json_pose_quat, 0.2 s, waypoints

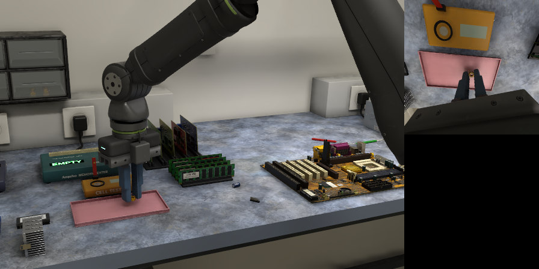R 480 341 26, 0 0 -100, 35 -94 0, 13. Camera -325 509 404, 89 -35 -30, -36 -93 1
{"arm": {"position": [0.480, 0.341, 0.026], "rotation": [0.001, -0.984, -0.176, 0.000], "gripper": 0.013}}

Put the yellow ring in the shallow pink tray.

{"arm": {"position": [0.480, 0.342, 0.018], "rotation": [0.001, -0.984, -0.181, 0.000], "gripper": 0.028}}
